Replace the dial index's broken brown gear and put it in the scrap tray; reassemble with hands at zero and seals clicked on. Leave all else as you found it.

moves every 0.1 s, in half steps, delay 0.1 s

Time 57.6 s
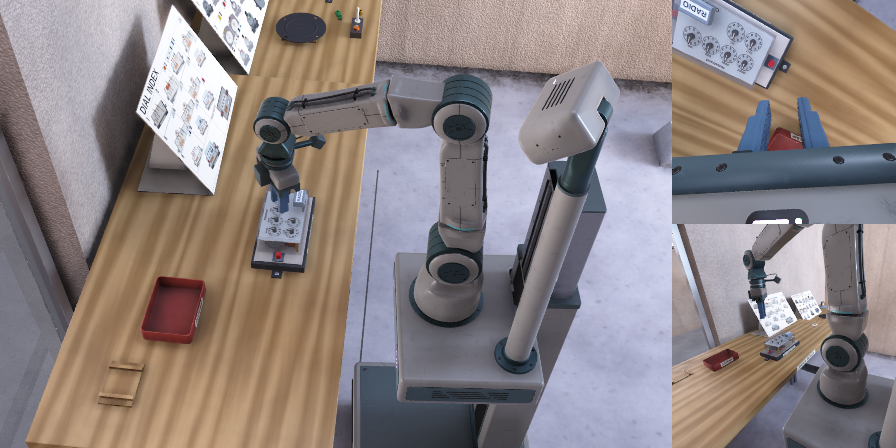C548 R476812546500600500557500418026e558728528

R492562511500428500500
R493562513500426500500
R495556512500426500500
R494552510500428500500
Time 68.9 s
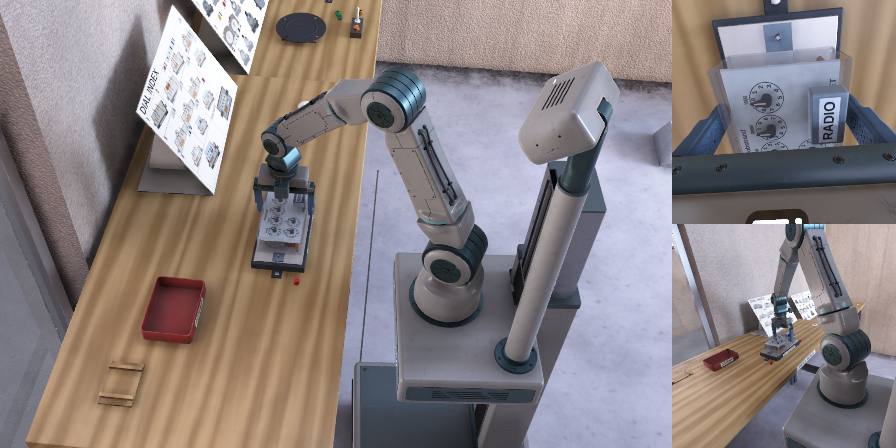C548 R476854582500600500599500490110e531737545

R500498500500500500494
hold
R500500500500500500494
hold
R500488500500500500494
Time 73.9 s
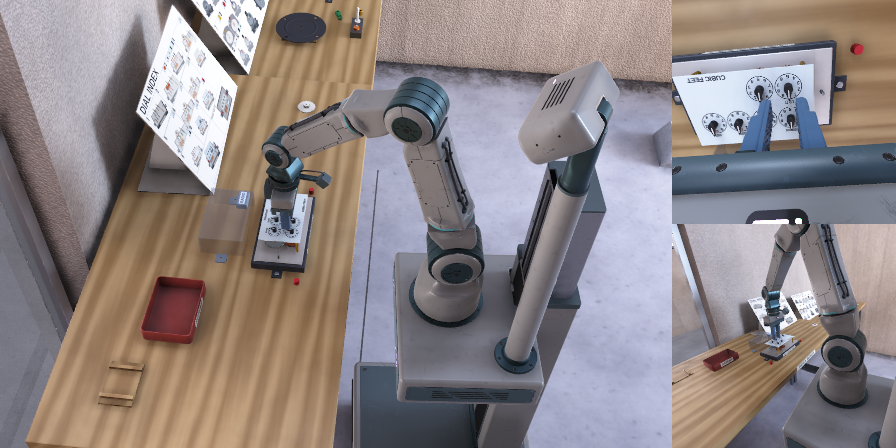C548 R480846562499600500489500401023e540732530

R504528495
R500514500
hold
hold
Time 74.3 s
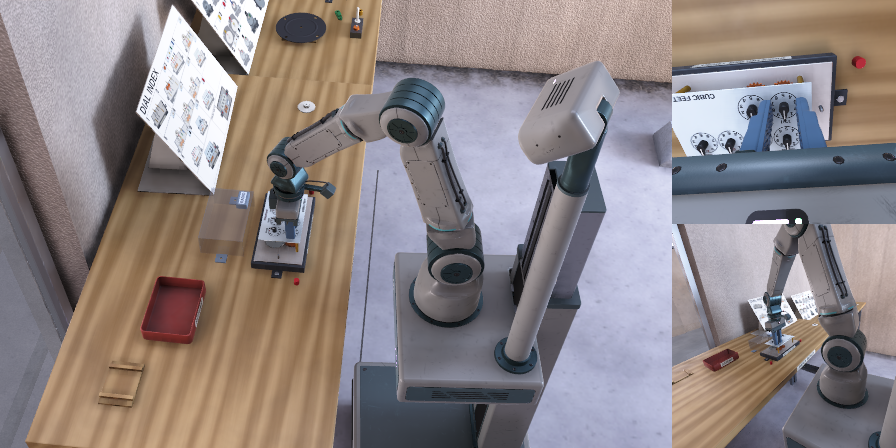C548 R481850561500600500489500401023e538732530

hold
R500498500500500500477
hold
hold
hold
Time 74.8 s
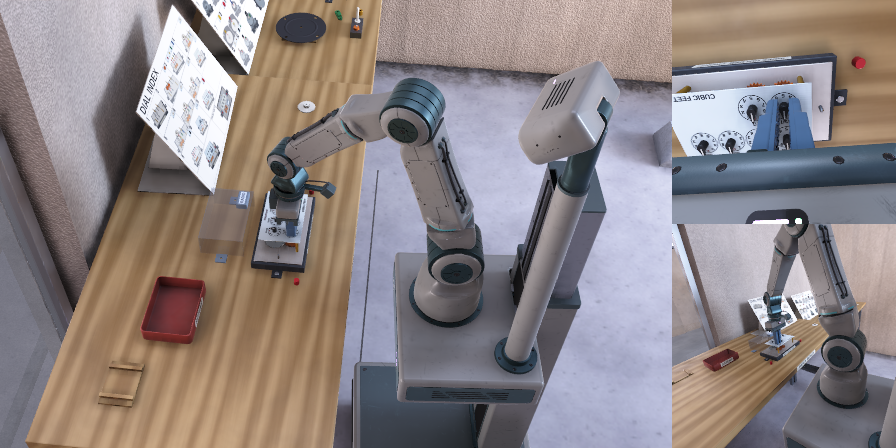C548 R481850561500600500489500401009e538732530

R500494500
R500482500
R507472496
R520468487
R537486473
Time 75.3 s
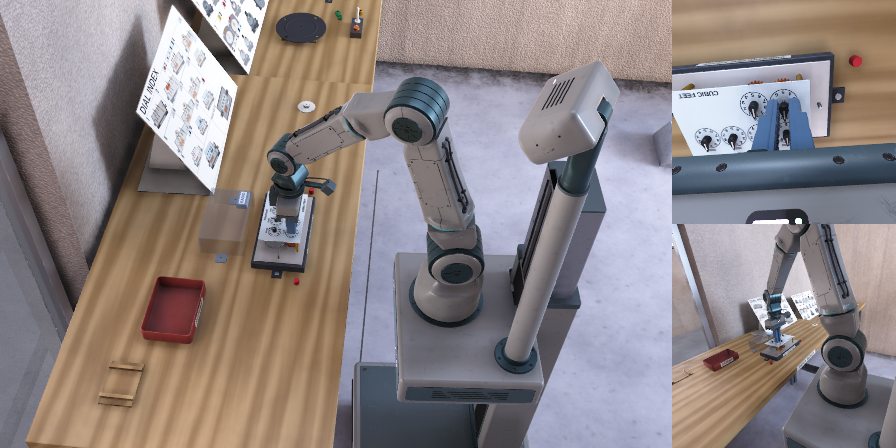C548 R482846561500600500489500401009e543731530

R556518460
R561550457
R554568461
R541572471
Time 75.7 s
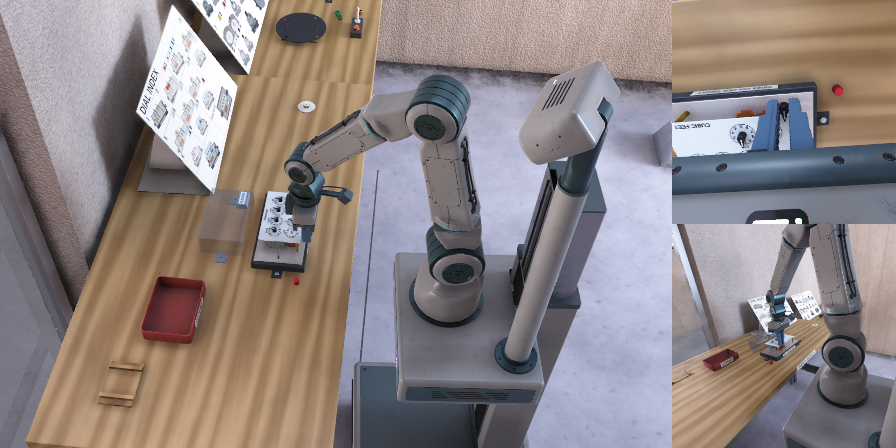C548 R493851553500600500489500401009e548730529

R524570482
R511556492
R504538498
R500520500e475508496
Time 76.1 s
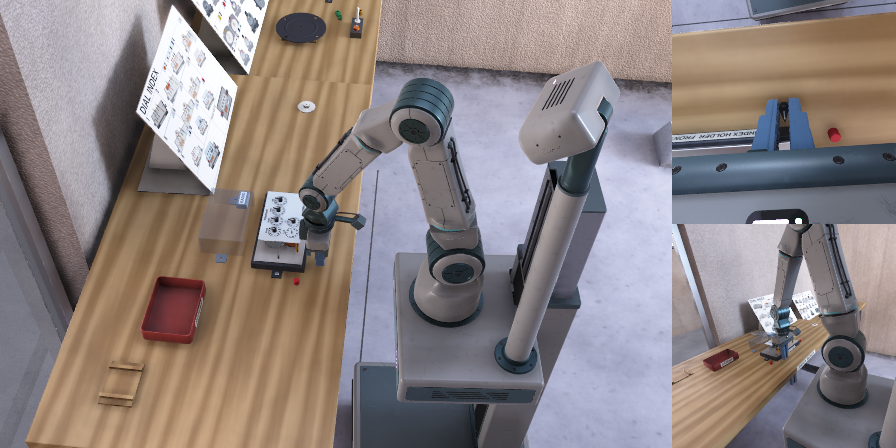C548 R497864550500600500489500401009e539732529

R500508500
hold
hold
R501502502500500500514
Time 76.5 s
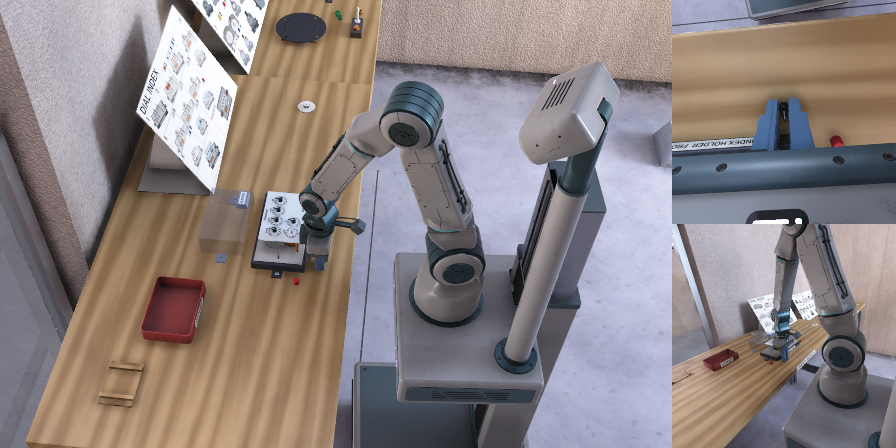C548 R497866550500600500489500401009e538732528

hold
hold
hold
R500494500
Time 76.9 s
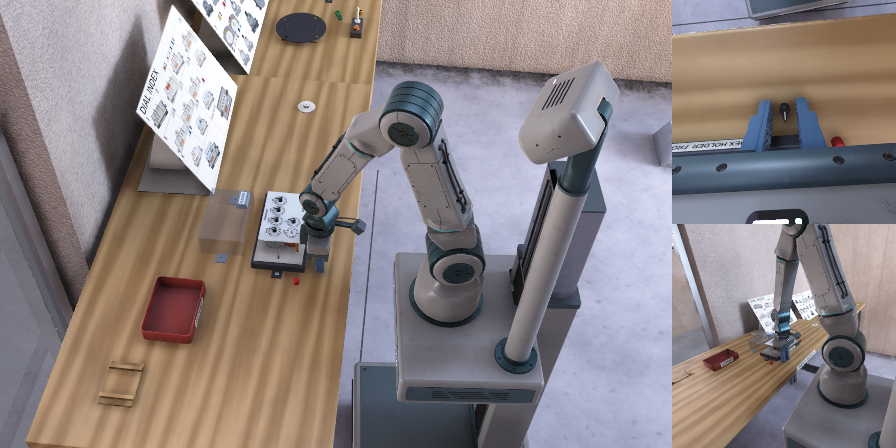C548 R497866550500600500489500401023e537732528

R496468502
R490440503
R473420513
R450416525
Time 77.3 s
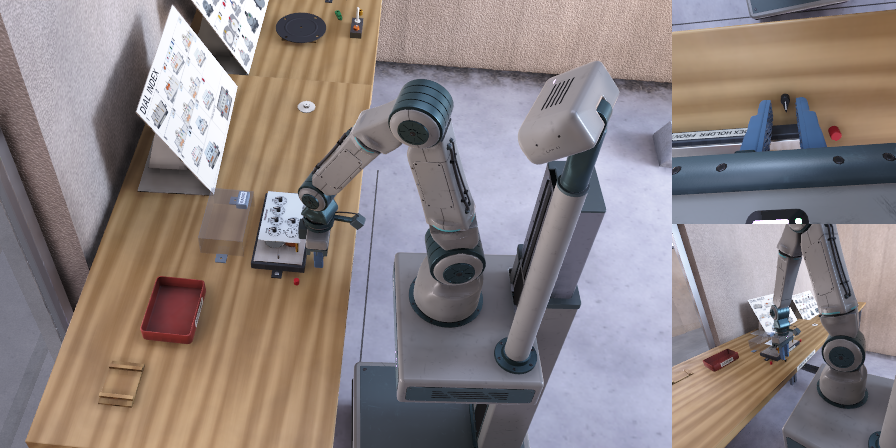C548 R496858550500600500490500401023e547730528

R424432537
R411456542
R408484544
R415502540
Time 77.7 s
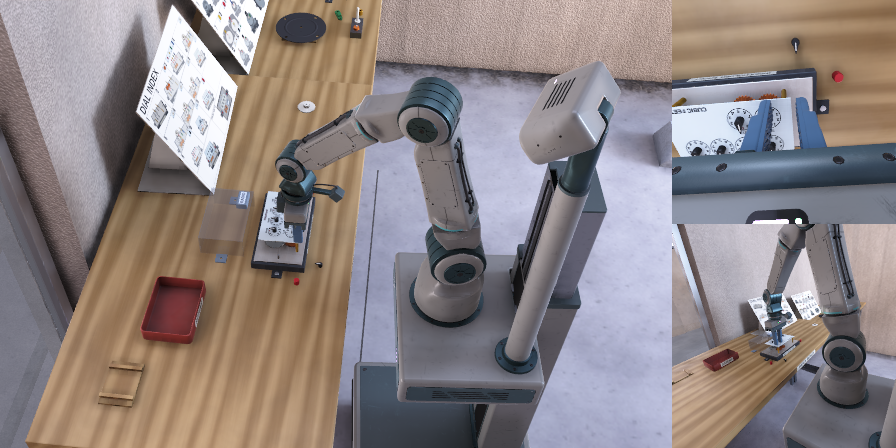C548 R480845558500600500489500401023e539732529

R446520527
R479530512
R498522501
hold
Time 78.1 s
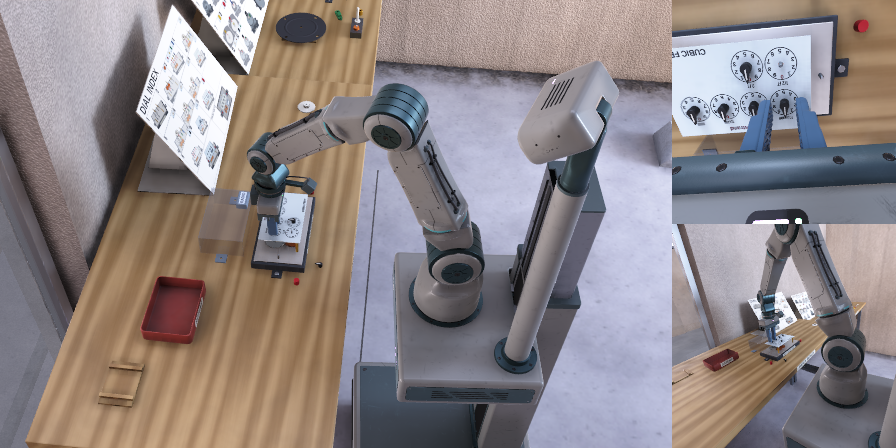C548 R471850563500600500490500401023e530735530

hold
hold
R500500500500500500477
hold
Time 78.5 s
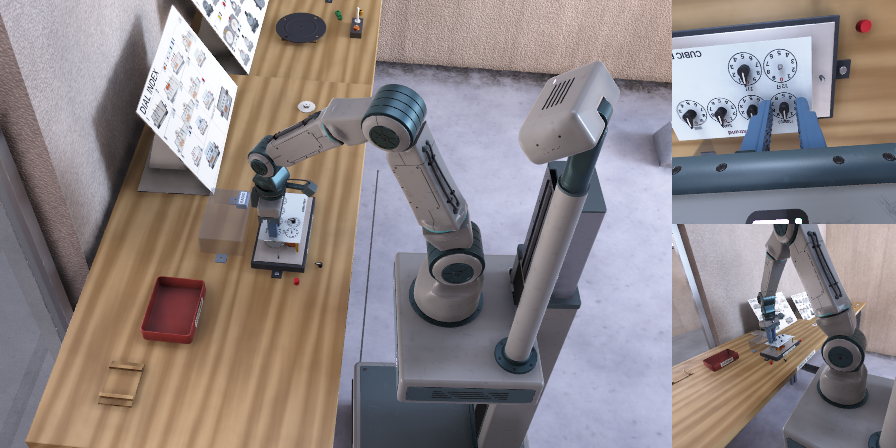C548 R471850562500600500490500401009e530735530

hold
hold
R500492500
R500480500
R513468499
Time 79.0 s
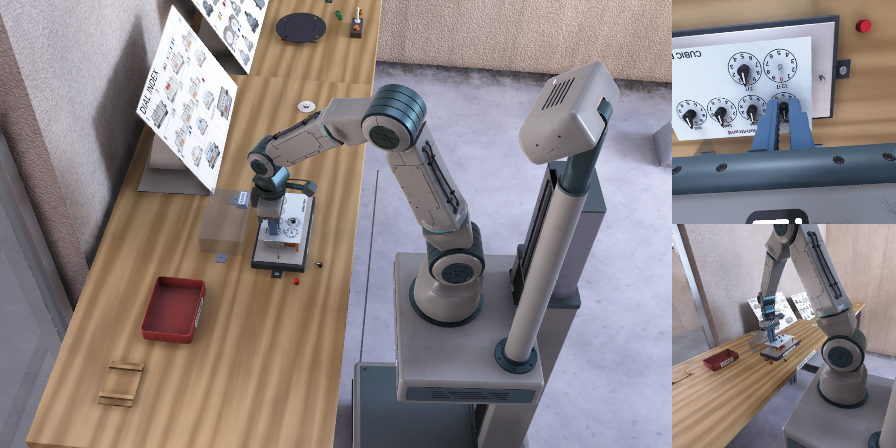C548 R471849562500600500490500401009e531735530

R538466495
R568480490
R588508486
R593538486
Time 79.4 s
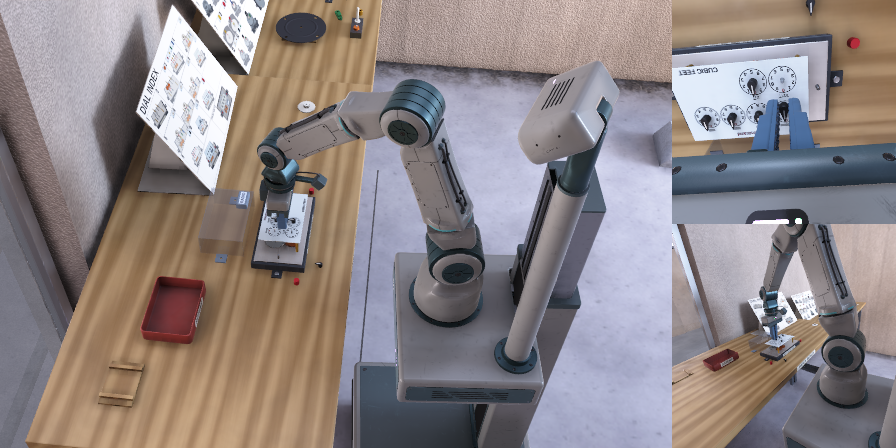C548 R481844561499600500489500401009e544731529

R586562487
R565574489
R540580494
R520570498
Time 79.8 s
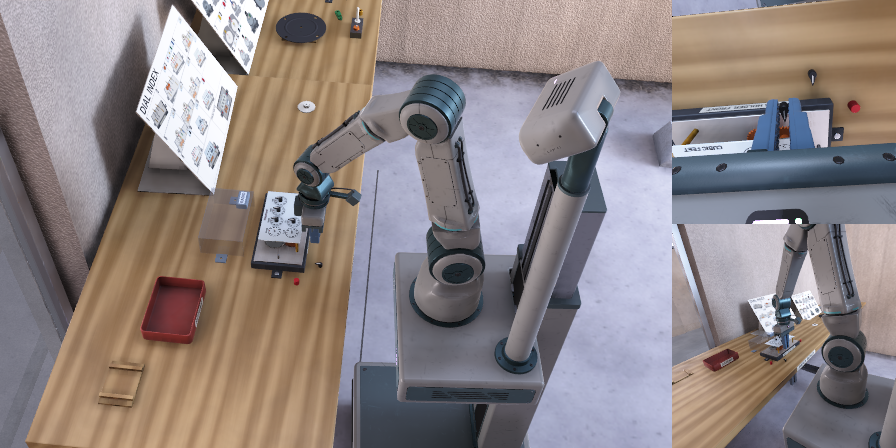C548 R497859559500600500489500401009e543731530

R508548498
R502526499
hold
hold
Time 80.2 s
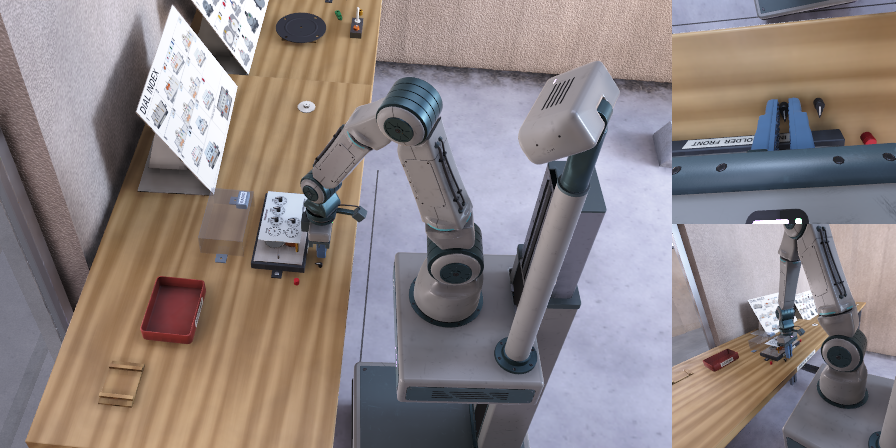C548 R498866558500600500490500401009e536733532

hold
R500500500500500500514
hold
hold
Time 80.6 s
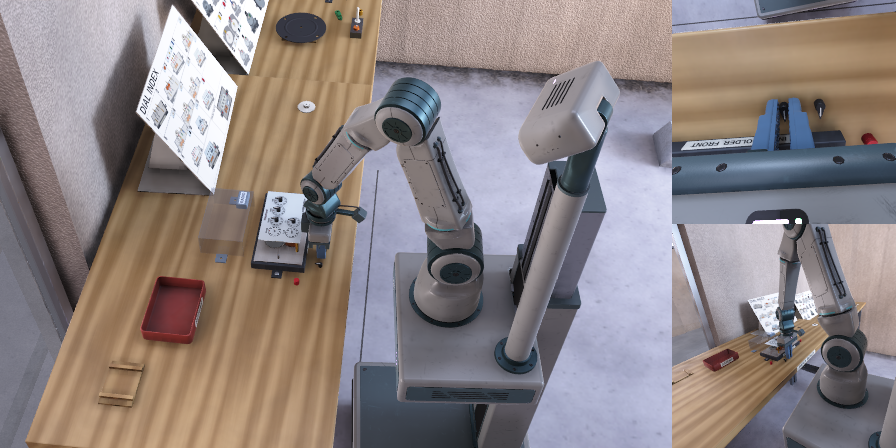C548 R498866558500600500490500401023e536733532

hold
R500496500
R498476501
R493452504
R478434514
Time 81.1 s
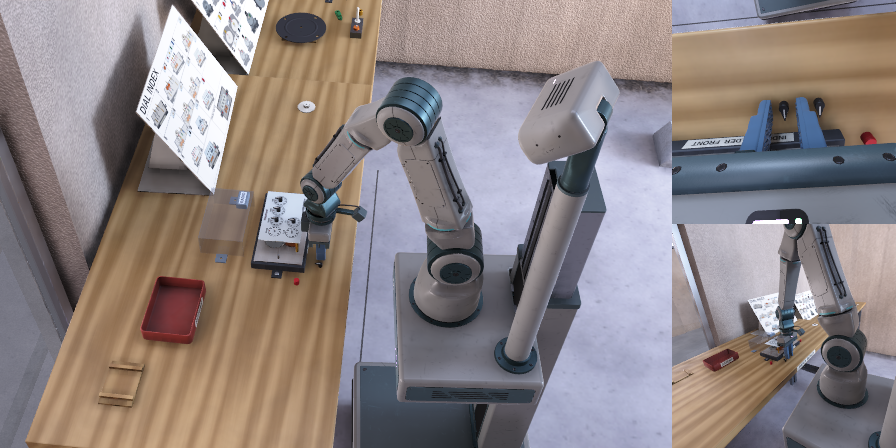C548 R498863559500600500490500401023e541732531

R463426525
R449428535
R442440541
R445470537
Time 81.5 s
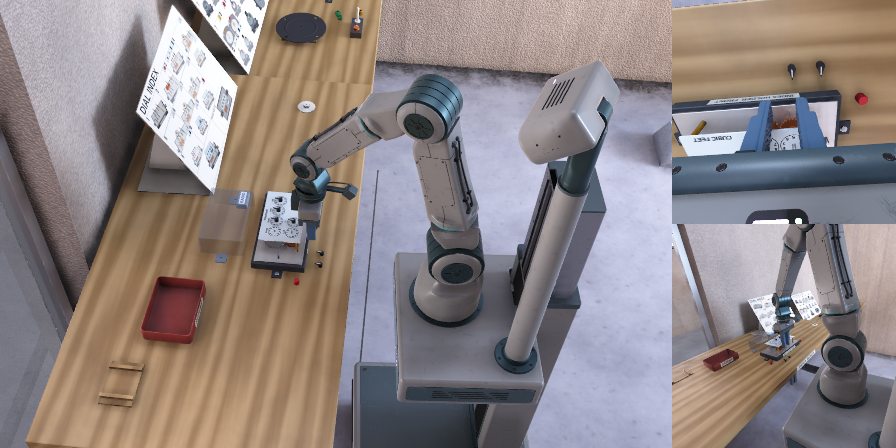C548 R488846565500600500490500401023e544731531

R453502530
R473522517
R490526508
R501516502
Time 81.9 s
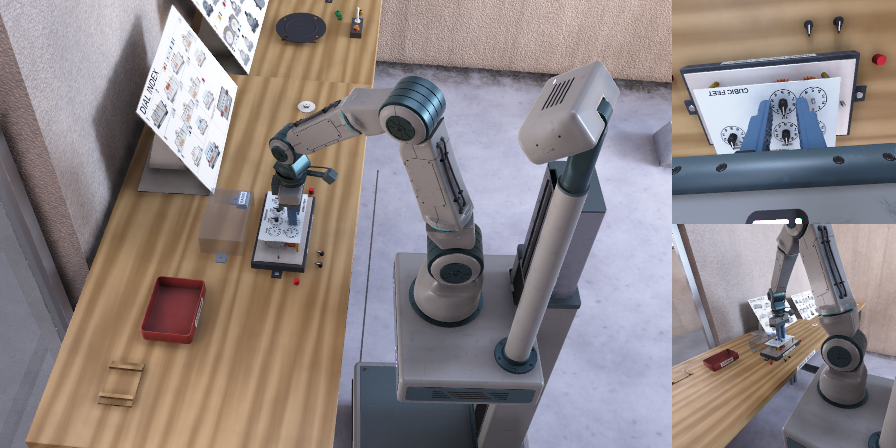C548 R481848569500600500490500401023e536733532

R500506500
hold
hold
R500500500500500500477
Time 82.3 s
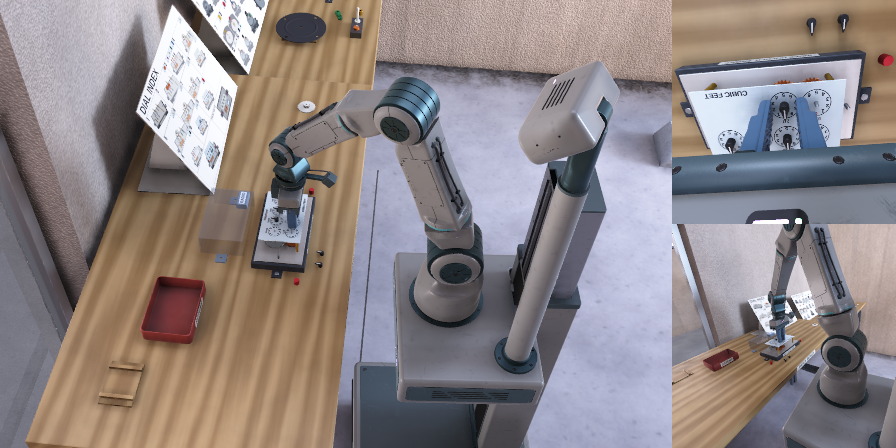C548 R481850569500600500490500401020e536733532

hold
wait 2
R500498500
R500486500
R504474500
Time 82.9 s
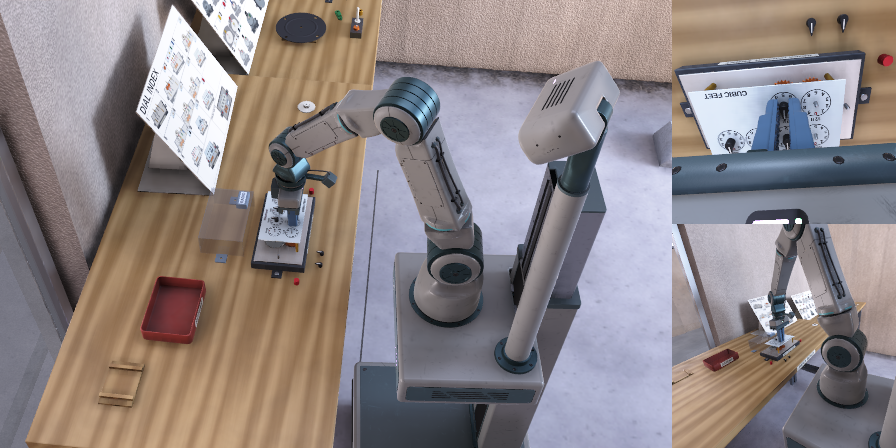C548 R481848569500600500490500401009e536733532

R528474496
R553490494
R570526491
R570562491
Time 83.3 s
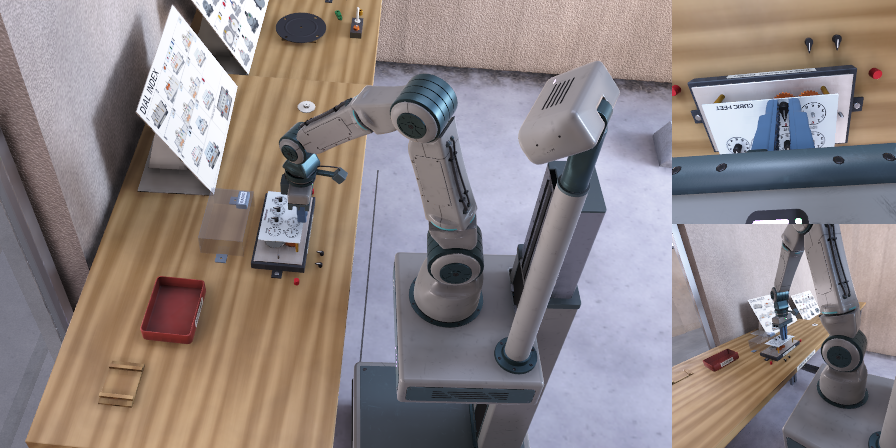C548 R491848568500600500490500401009e545731532

R552584492
R531584494
R515564499e448518508
R506540499
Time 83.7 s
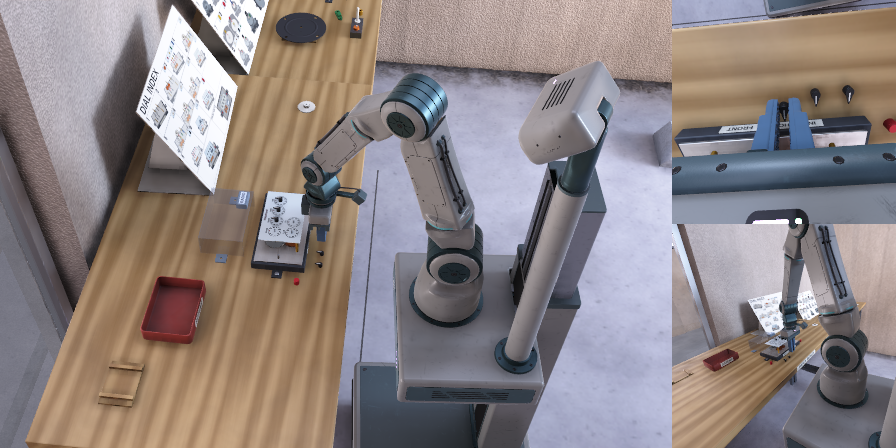C548 R499864567500600500490500401009e536733534

R502516499
R500504500
hold
hold
R500500500500500500514
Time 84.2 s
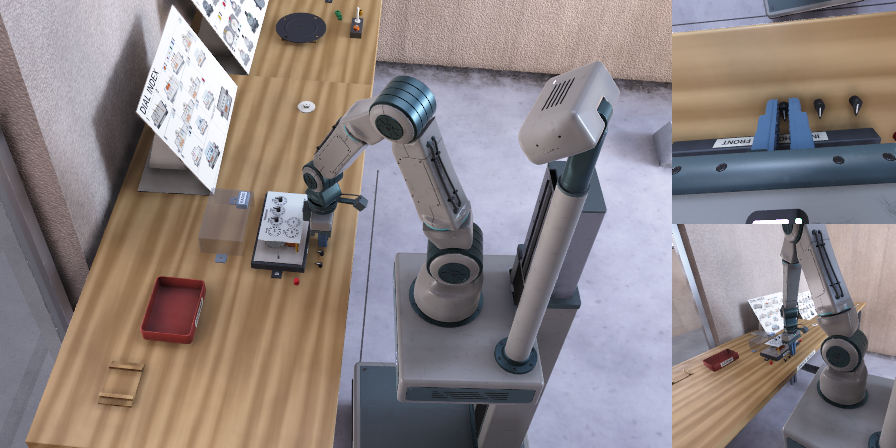C548 R499866567500600500490500401009e534734534

hold
hold
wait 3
R500496500
R498472501
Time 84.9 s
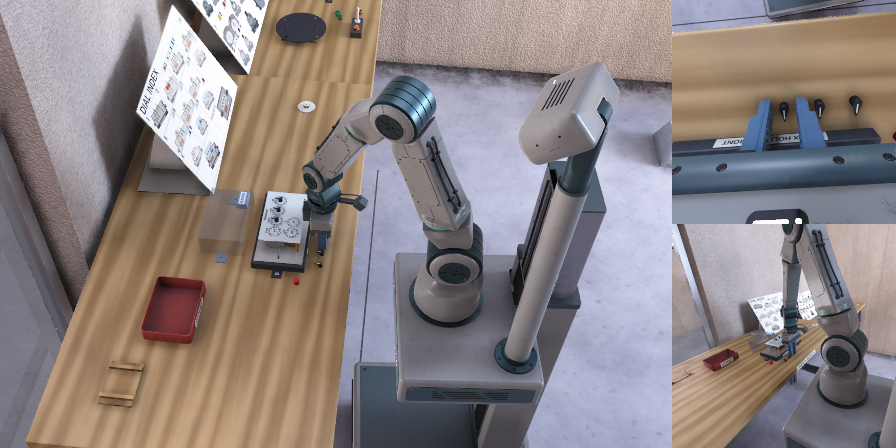C548 R499866567500600500490500401023e534734534

R491442500
R472420504
R449416507
R423434510
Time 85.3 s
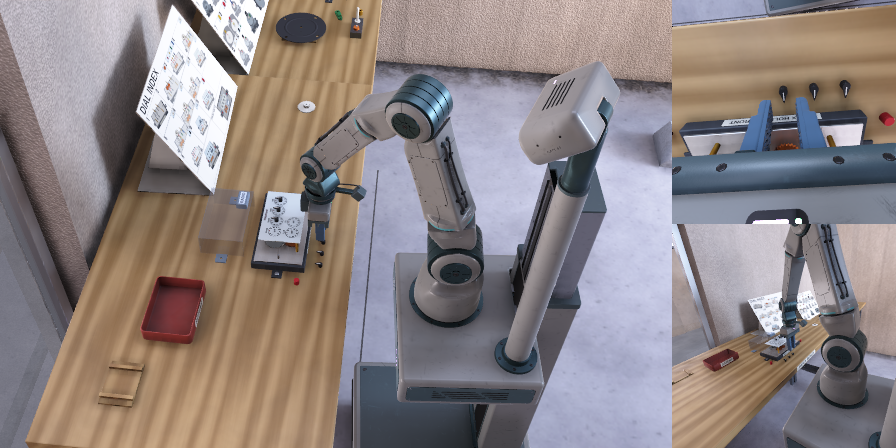C548 R493851568500600500490500401023e544731531

R406456511
R402482513
R413502511
R447520506
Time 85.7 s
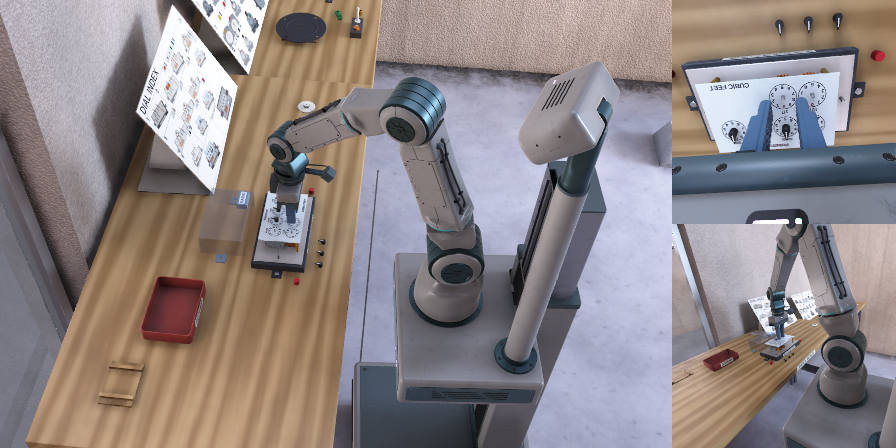C548 R476845570501600500490500401023e533735531

R479530503
R498522501
hold
R500500500
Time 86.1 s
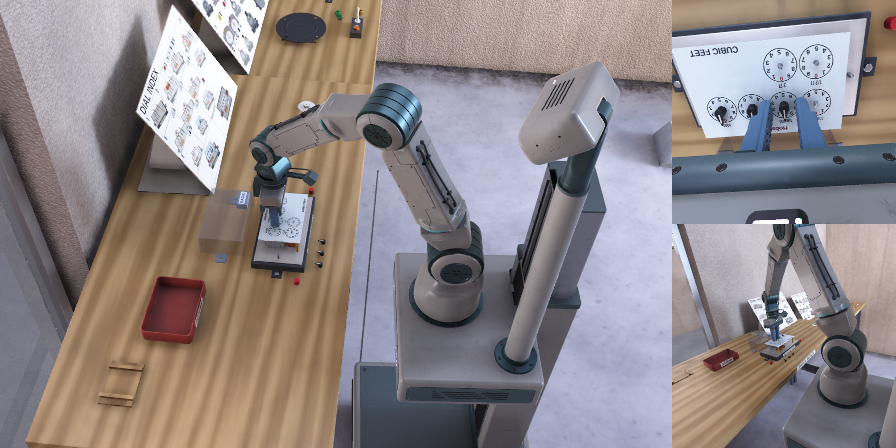C548 R472850571500600500490500401023e528737532

hold
R500500500500500500477
hold
hold
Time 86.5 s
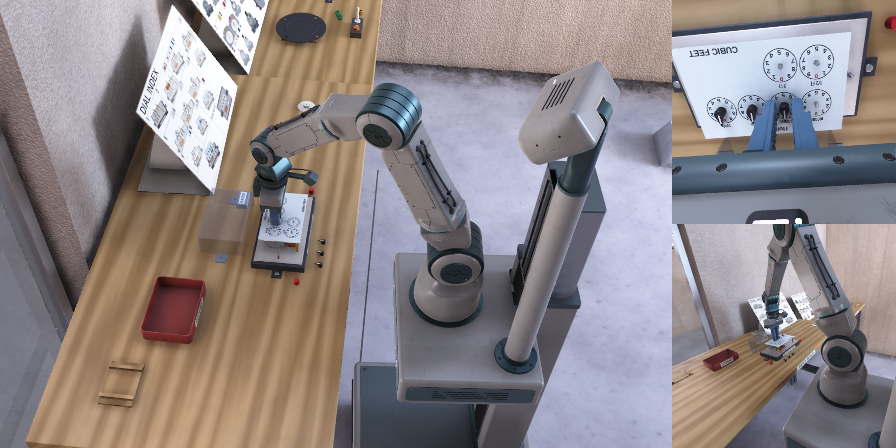C548 R471850570500600500490500401009e528737532

hold
R500498500
R500486500
R505472502
R528464505
R553470510
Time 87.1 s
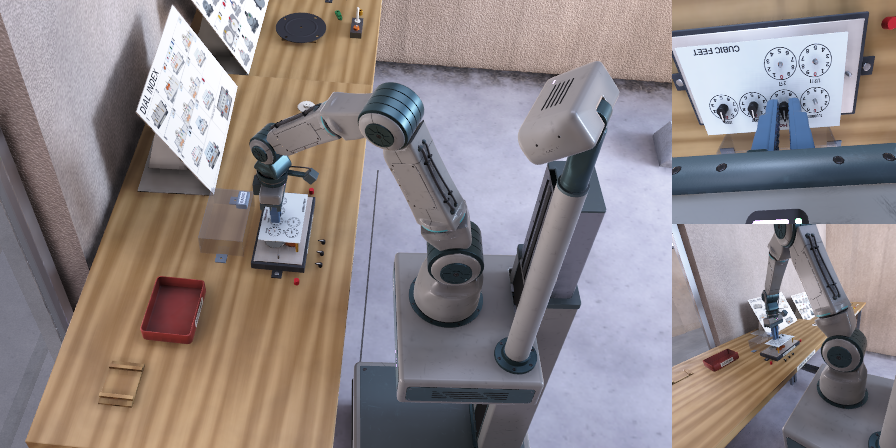C548 R472846571500600500490500401009e532735532

R581494515
R596522518
R594550517
R581568515
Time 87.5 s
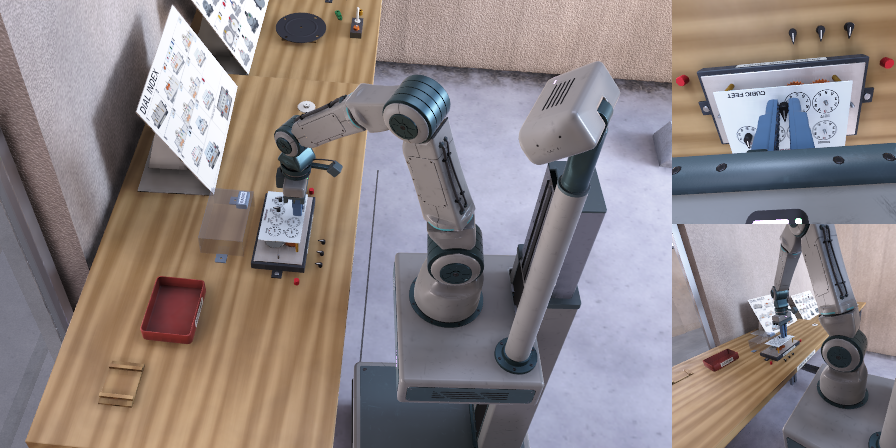C548 R489847574500600500490500401009e542731533

R556578510
R531578506
R513560502
R504538500
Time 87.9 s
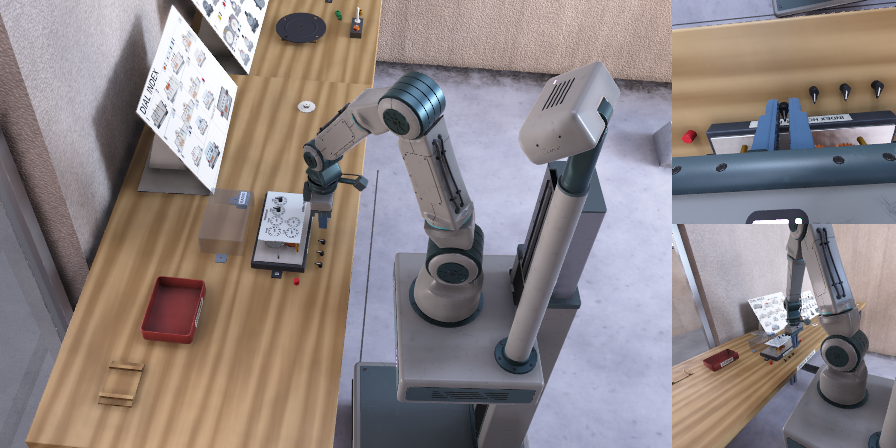C548 R500864576501600500490500401009e534735537

R502518499
hold
hold
R498500501500500500514
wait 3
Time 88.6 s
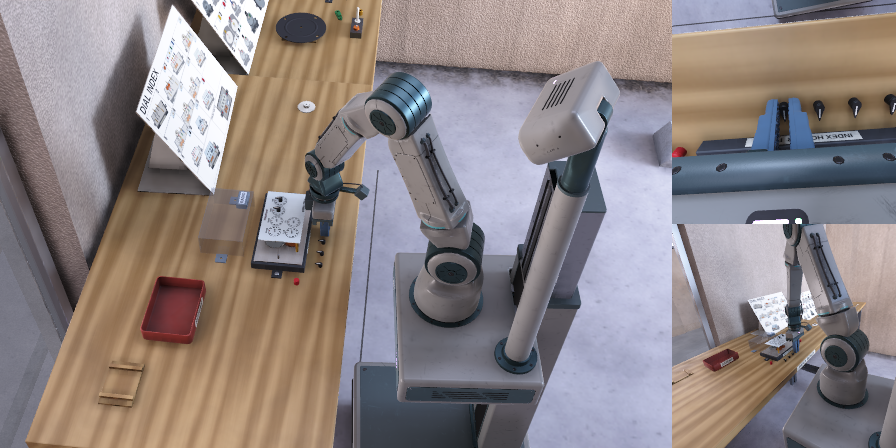C548 R500866576500600500490500401009e532735538

hold
hold
hold
hold
R500496500
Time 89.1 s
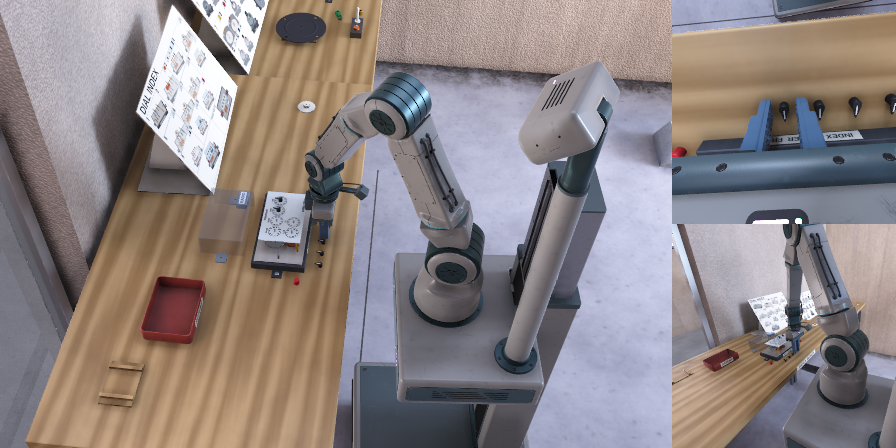C548 R500866576500600500490500401023e532735538

R498470501
R492442502
R473422501
R450418505
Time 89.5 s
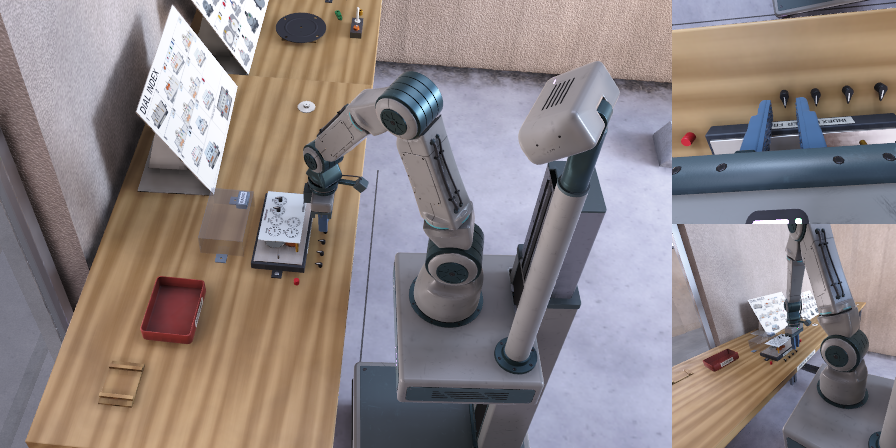C548 R498856576500600500490500401023e540732535

R422432508500500500500
R407452510
R402480508e436522496
R411502508
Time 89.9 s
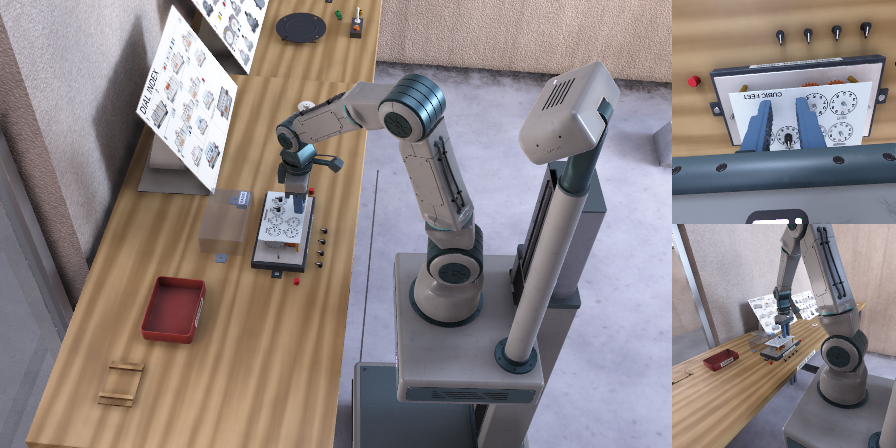C548 R480845578500600500489500401023e534734534

R444522506
R479530503
R498520501
hold
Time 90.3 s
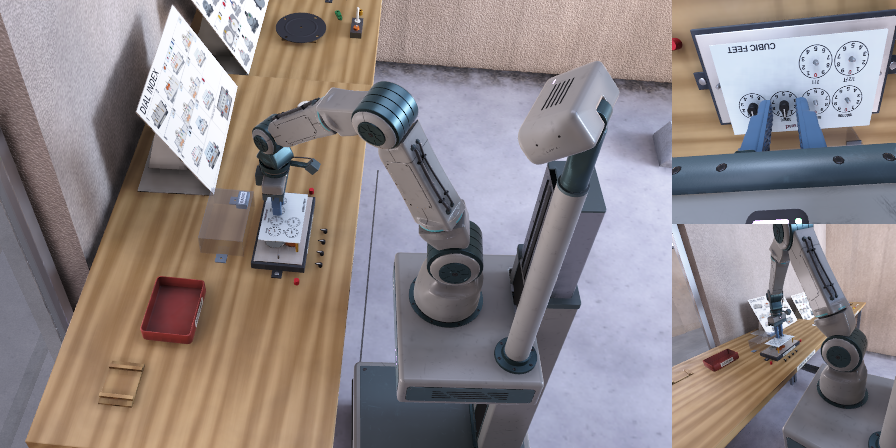C548 R472850578500600500490500401023e526738534

R500500500
hold
R500500500500500500477
hold
hold
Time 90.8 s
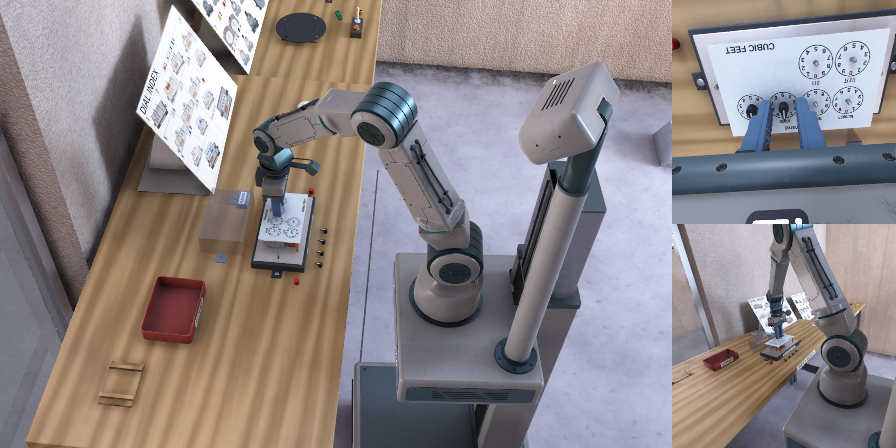C548 R472850578500600500490500401009e526738534

hold
R502498499
R502486499
R505472502
R528464505
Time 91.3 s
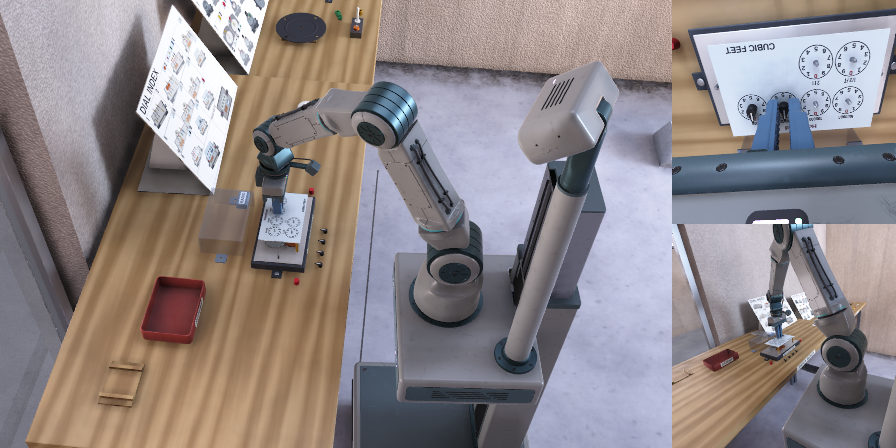C548 R473847578500600500490500401009e528737534

R554472511
R580494518
R594522522
R594550522
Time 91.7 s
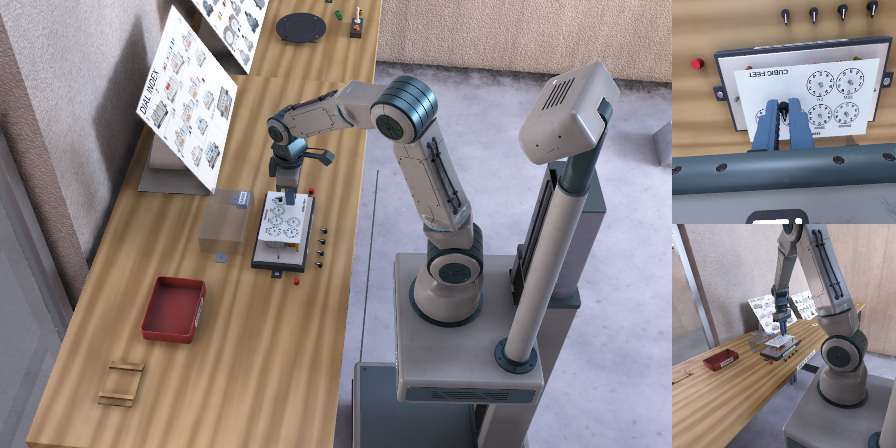C548 R485844581500600500490500401009e538733535

R582566517
R557578512
R532578508
R513562502
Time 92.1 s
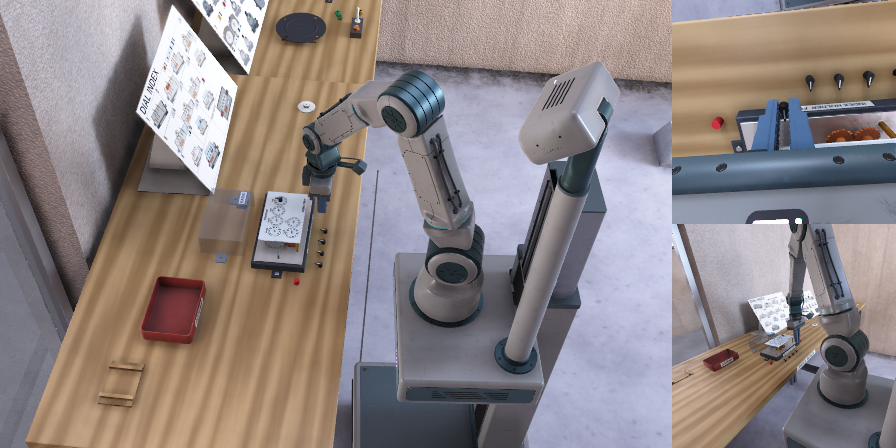C548 R500859584500600500489500401009e534735540

R504538500
R502518499
hold
hold
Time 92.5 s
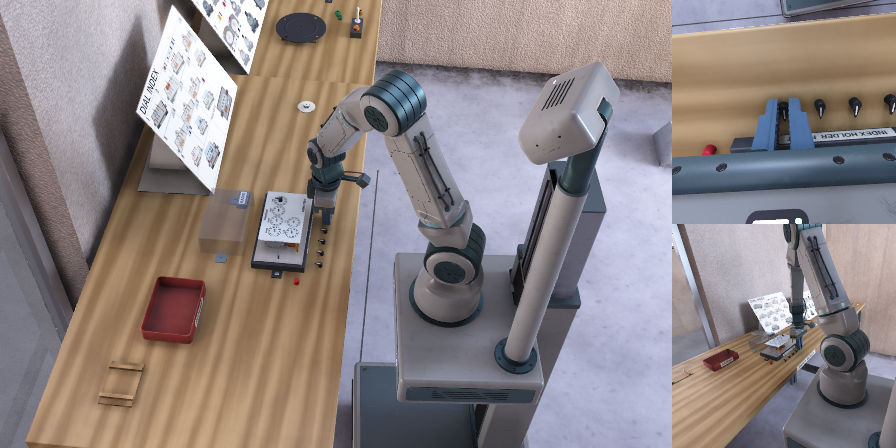C548 R501866585500600500490500401009e531737542

R498502501500500500514
hold
hold
R500498500
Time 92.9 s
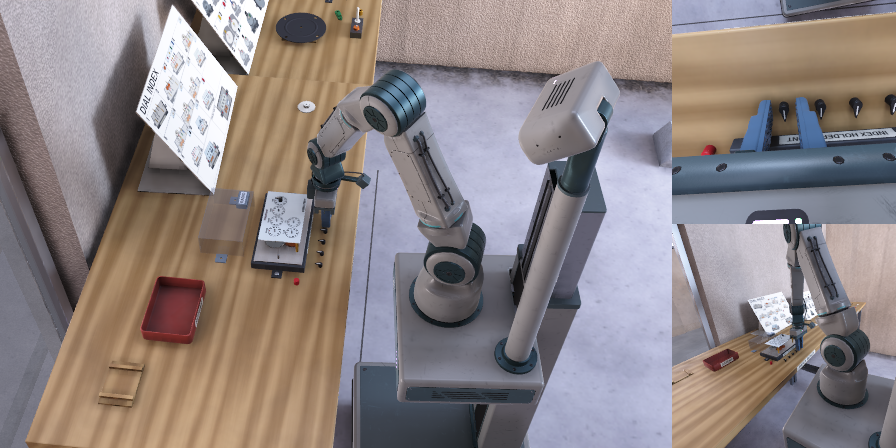C548 R501866585500600500490500401023e530737542

R500492500
R497470499
R491442500
R473420501
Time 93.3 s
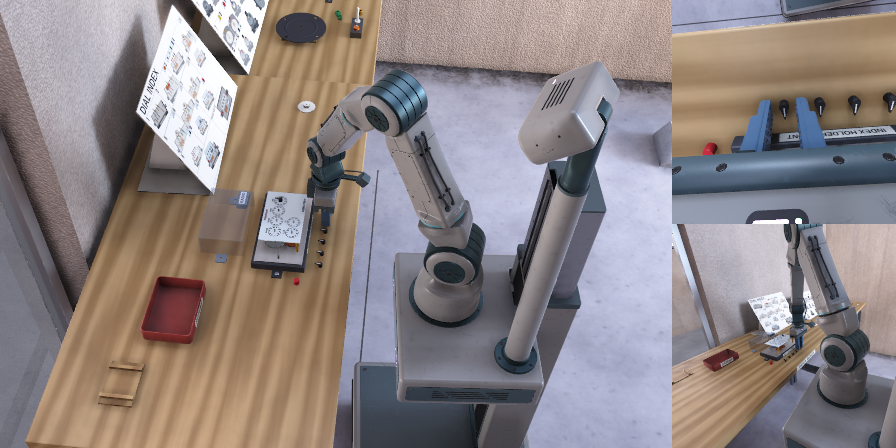C548 R500860585500600500490500401023e535735539

R450416505
R423432506
R405456506
R401482506
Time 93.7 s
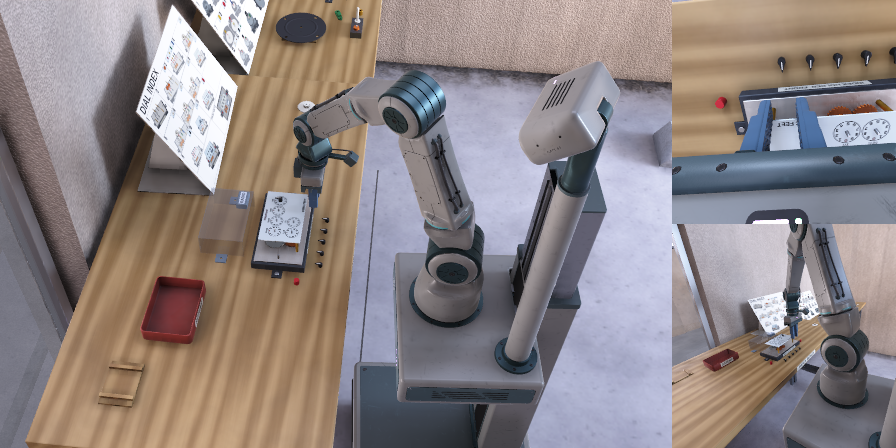C548 R489847585500600500489500401023e535734536

R412502505
R445520503e448524501
R479530503
R496522502
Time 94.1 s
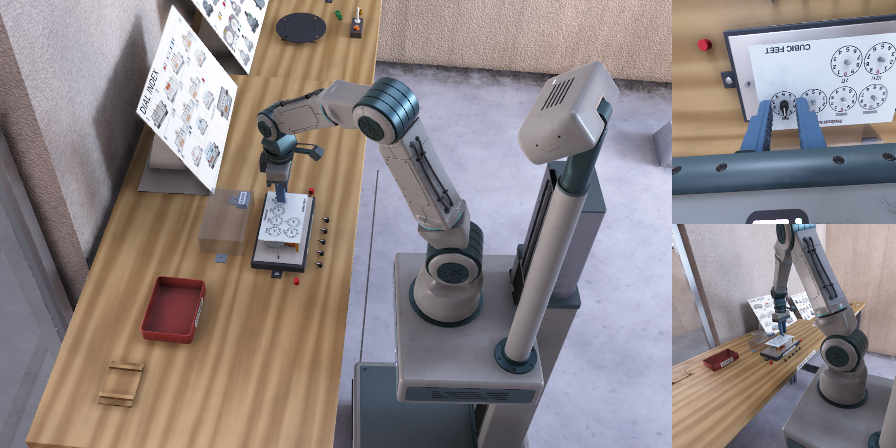C548 R473848586500600500490500401023e524739537

hold
hold
hold
R502500499500500500477
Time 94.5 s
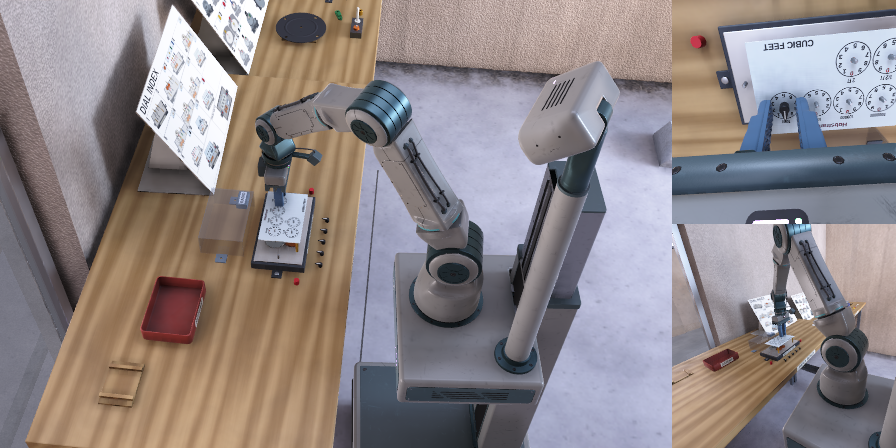C548 R473850586500600500490500401023e524739537

hold
hold
hold
R500492500
R500478500
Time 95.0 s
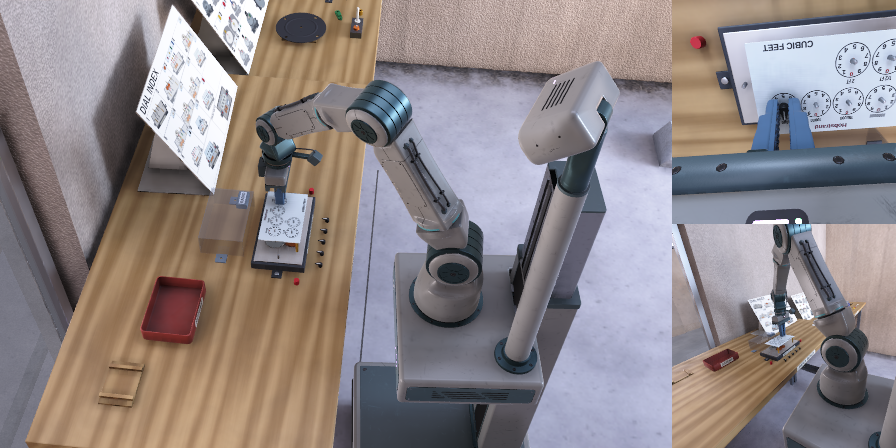C548 R473850586500600500490500401009e524739537

R515468503
R540466510
R569482517
R591508521
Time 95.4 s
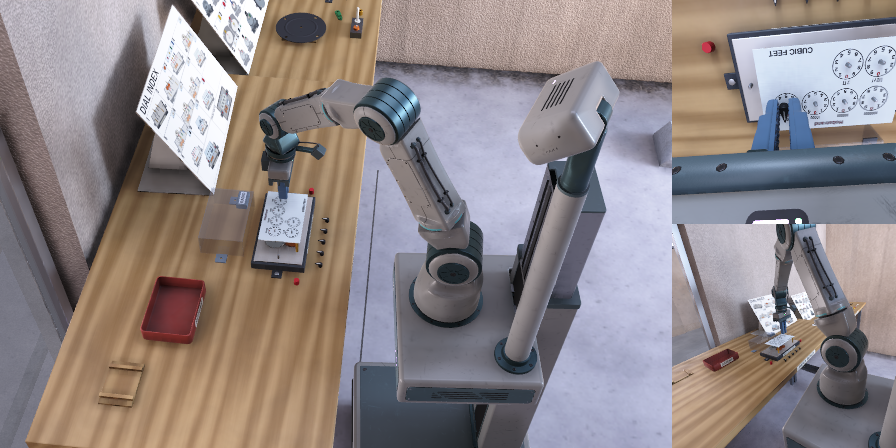C548 R481843588500600500490500401009e532735537

R597538522
R589560522
R569574517
R542580511
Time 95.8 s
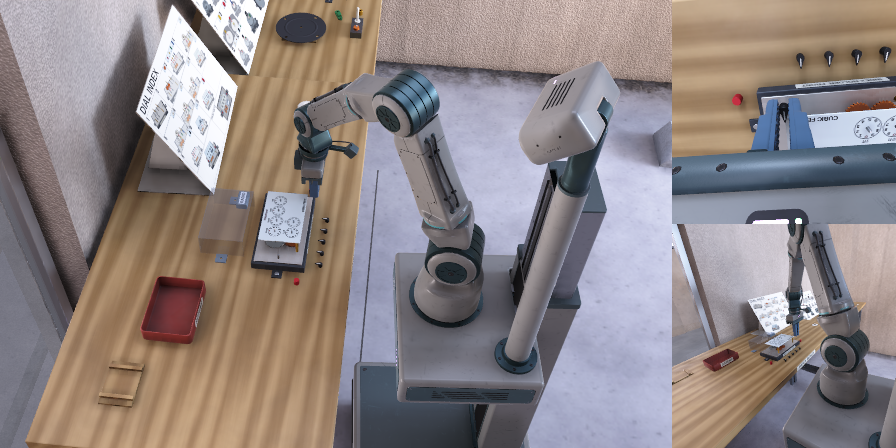C548 R498853592500600500490500401009e535735541

R521570505
R507550501
R504528498
R500510500
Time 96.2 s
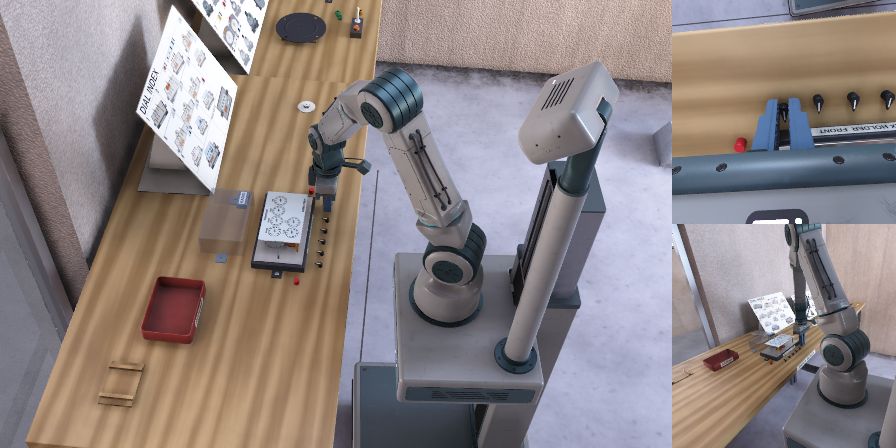C548 R502865593500600500490500401009e528739546

hold
hold
hold
R500502500500500500514
hold
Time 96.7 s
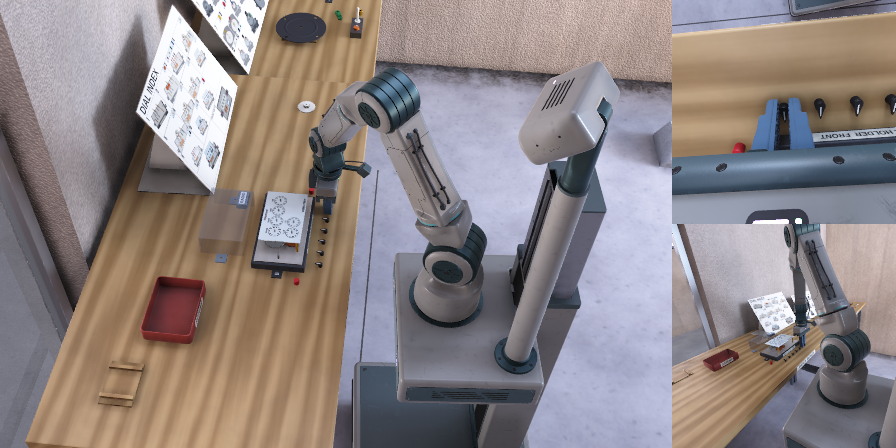C548 R502866593500600500490500401023e528739546

hold
hold
R500494500
R497470499
R492446498
